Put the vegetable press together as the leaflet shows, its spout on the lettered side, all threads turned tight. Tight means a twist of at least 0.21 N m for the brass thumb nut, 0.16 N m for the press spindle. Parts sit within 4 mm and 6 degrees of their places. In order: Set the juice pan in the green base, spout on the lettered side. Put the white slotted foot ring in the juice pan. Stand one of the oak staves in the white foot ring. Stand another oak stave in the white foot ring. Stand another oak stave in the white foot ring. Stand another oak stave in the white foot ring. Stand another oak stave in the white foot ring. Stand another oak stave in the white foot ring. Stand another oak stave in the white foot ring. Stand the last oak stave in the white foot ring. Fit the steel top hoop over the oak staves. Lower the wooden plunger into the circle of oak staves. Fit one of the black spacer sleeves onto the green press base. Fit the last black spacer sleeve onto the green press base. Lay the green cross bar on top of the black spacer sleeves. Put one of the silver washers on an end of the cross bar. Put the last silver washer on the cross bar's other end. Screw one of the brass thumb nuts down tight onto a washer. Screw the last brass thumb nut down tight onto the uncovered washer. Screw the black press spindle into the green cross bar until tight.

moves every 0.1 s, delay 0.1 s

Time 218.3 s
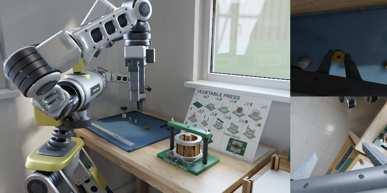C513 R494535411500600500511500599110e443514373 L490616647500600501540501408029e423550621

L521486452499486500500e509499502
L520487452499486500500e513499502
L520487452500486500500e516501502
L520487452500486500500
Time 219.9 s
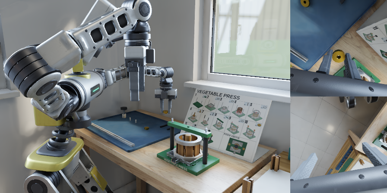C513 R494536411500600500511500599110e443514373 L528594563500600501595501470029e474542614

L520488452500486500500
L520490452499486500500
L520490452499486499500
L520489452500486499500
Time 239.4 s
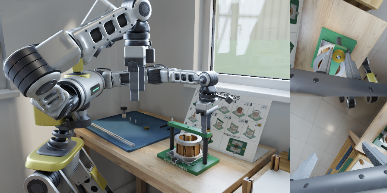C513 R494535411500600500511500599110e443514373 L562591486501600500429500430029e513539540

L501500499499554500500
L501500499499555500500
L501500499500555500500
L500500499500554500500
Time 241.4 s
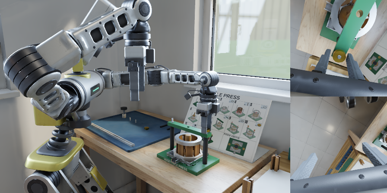C513 R494535411500600500511500599110e443514373 L562592486500600500561500579038e513541539

L500500501500496500500
L500500501500476500500
L500500500500456500500
L500500500500448500500
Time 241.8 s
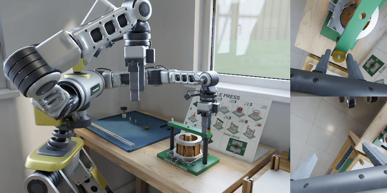C513 R494535411500600500511500599110e443514373 L562592486499600500548500588038e513541539

L500500500500446500500
L500500500500446500500
L500500500500446500500
L500500500500446500500
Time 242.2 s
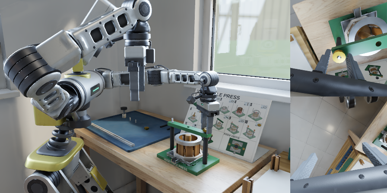C513 R494535411500600500511500599110e443514373 L562592486500600500469500595038e513541539

L500500500500446500500
L500500500500446500500
L501500500500446500500
L501500500500446500500
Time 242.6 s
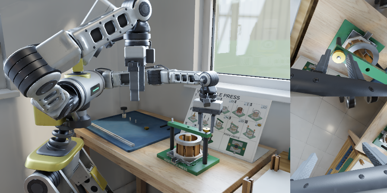C513 R494535411500600500511500599110e443514373 L562592486500600500409500541038e513540539

L500500500500446499500
L500500500500446499500
L500500500499446500500
L500500500499446500500
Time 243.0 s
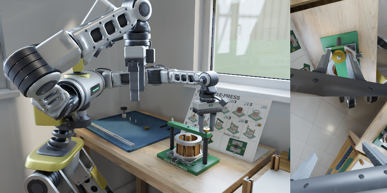C513 R494535411500600500511500599110e443514373 L562592486501600500408501461038e513540540

L500500500500446500500
L500500500500447500500
L499500500500447500500
L500500500500446500500
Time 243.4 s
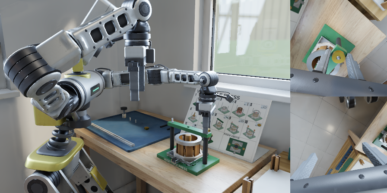C513 R494535411500600500511500599110e443514373 L562592486501600500467500406038e513540540

L500500500500446500500
L500500500500446500500
L500500500500446501500
L500500500500446501500
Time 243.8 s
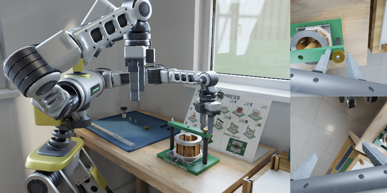C513 R494535411500600500511500599110e443514373 L562592486501600500547500412038e513540540

L500500500500446500500
L500500500500446500500e499495500
L500500500500446500500
L500500500500446500500
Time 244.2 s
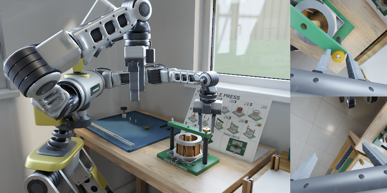C513 R494535411500600500511500599110e443514373 L562592486500600500597500475038e513538539

L500500500500450500500
L500500500500469500500
L499500500500489500500
hold
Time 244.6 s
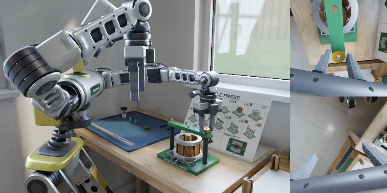C513 R494535411500600500511500599110e443514373 L562592486500600500591500541038e513538539

hold
L501500500500501500462
hold
hold
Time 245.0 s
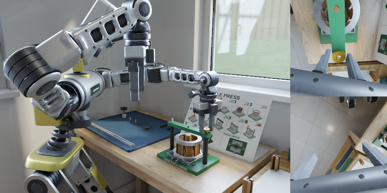C513 R494535411500600500511500599110e443514373 L562592486500600500591500542037e513538539

L500500500
L500500500500504500500
L500500500500523500500
L500500500500543500500
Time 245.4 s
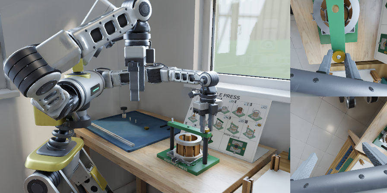C513 R494535411500600500511500599110e443514373 L562592486500600501592500540029e513538539

L500500500500552500500
L500500500500554500500
L501500500500555500500
L501500500500555500500
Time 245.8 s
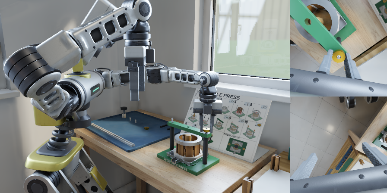C513 R494535411500600500511500599110e443514373 L562592486500600501595500468029e513538539

L501500500500554500500
L501500500500554500500
L501500500500555500500
L501500500500555500500
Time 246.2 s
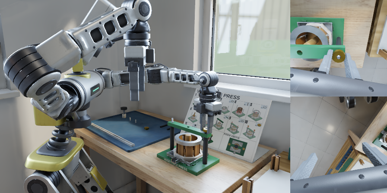C513 R494535411500600500511500599110e443514373 L561592486500600500540500408029e513539540

L501500499500554499500
L501500499500554499500
L501500499500555500500
L501500499500555500500
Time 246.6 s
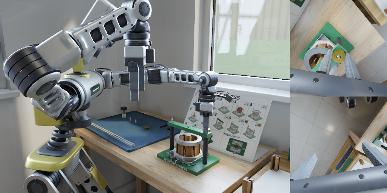C513 R494535411500600500511500599110e443514373 L561592486501600500459500409029e513539540

L501500499500554500500
L501500498499554500500
L501500498499555500500
L501500498499555500500
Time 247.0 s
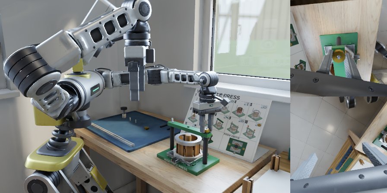C513 R494535411500600500511500599110e443514373 L562592487500600500405500469029e513540540

L501500498500555500500
L500500498500555500500
L500500498499554500500
L500500498499554500500
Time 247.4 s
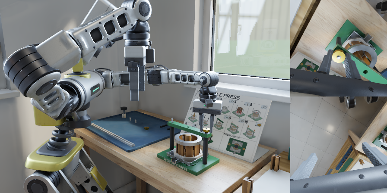C513 R494535411500600500511500599110e443514373 L562592487500600500414500550029e513540540

L500500499500555500500
L500500499500555500500
L500500499500554500500
L500500499500554500500
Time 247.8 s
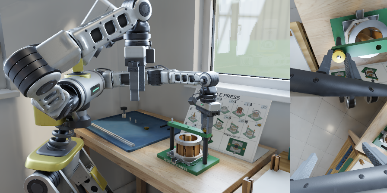C513 R494535411500600500511500599110e443514373 L562592486500600500479500598029e513541539

L500500499500555500500
L500500499500551500500
L500500500500531500500
L500500500500511500500
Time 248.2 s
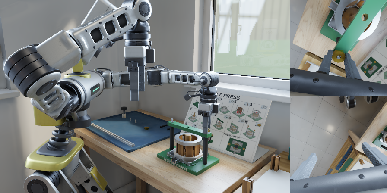C513 R494535411500600500511500599110e443514373 L562592486500600500557500582029e513541539

hold
hold
L500500500500500500510
L500500500500500500509
